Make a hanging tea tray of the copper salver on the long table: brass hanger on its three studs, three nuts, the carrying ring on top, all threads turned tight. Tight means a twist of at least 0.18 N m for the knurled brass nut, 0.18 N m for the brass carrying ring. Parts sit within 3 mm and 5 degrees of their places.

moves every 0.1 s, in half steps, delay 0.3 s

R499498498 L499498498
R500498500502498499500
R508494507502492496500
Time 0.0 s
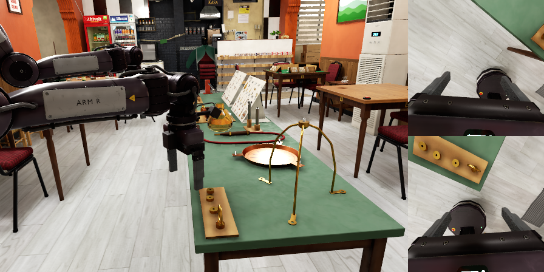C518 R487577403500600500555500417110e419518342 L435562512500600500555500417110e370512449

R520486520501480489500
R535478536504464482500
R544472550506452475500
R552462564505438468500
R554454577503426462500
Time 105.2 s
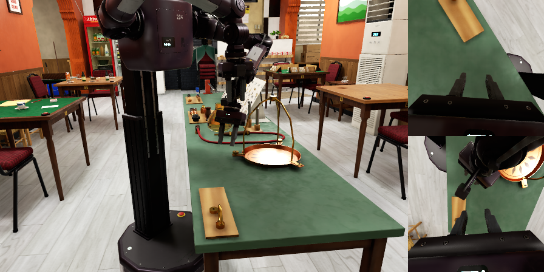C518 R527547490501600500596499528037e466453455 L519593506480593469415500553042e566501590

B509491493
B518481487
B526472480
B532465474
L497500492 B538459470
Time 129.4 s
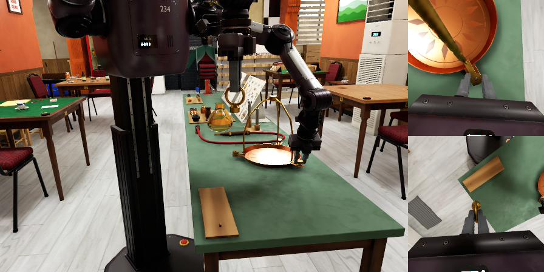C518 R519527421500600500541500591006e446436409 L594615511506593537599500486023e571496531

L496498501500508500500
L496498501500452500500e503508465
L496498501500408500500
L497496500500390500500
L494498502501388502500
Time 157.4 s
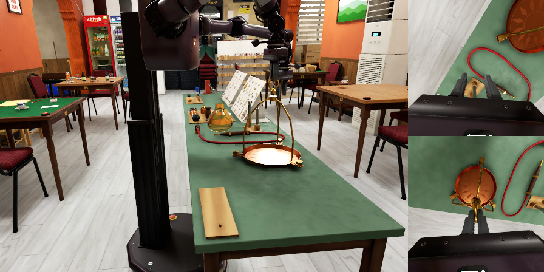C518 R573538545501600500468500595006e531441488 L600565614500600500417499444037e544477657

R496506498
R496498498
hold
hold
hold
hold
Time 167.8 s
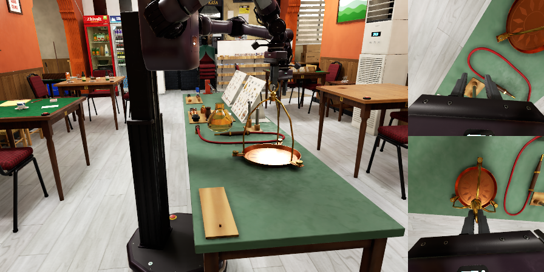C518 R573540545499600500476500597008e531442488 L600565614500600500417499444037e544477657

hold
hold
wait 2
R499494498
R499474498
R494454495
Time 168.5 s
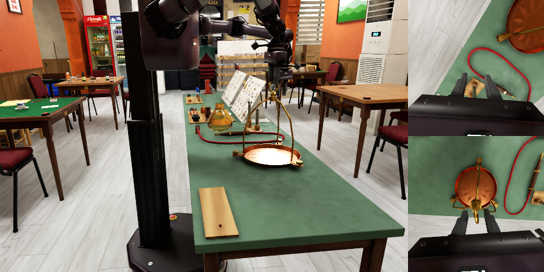C518 R573541545499600500478500598036e531442488 L600565614500600500417499444037e544477657

R482440476
R466440453
R450458430500498500500
R443478420
R450490430e463488440
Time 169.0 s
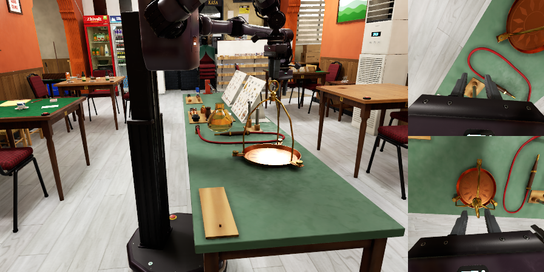C518 R571530542500600500478500598036e526436481 L600566614499600500417499444037e544477657

R465494449498498501500
R482496476
R494498495
hold
hold
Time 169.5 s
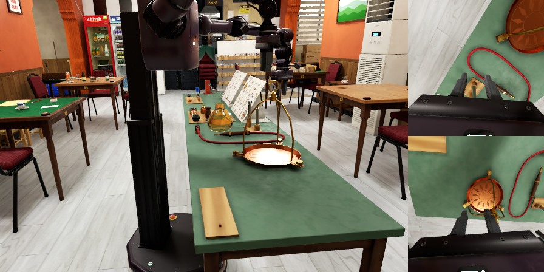C518 R559525525500600500477500597036e517433467 L600565613500600500417500444037e544477657

hold
hold
hold
hold
hold
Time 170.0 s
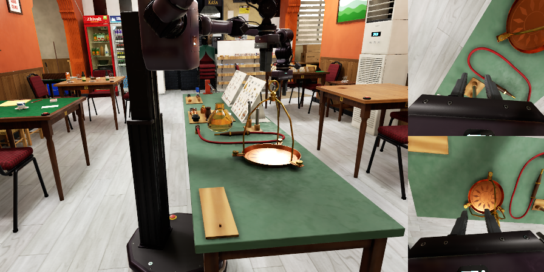C518 R559525525499600499476500597036e517433466 L600566614499600500417499444037e544477657

hold
hold
hold
hold
hold
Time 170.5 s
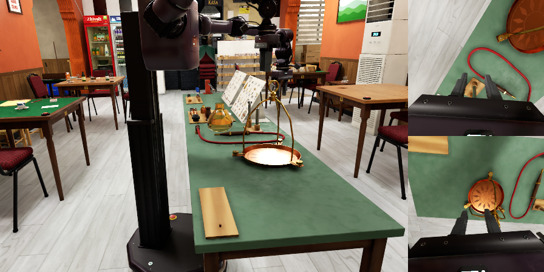C518 R559525525499600499476500597036e517433467 L600565614500600500417499444037e544477657

hold
hold
hold
hold
hold
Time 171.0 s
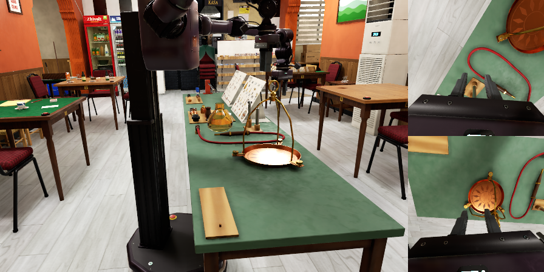C518 R559525525499600499476500597036e517433467 L600565614500600500417499444037e544477657

done
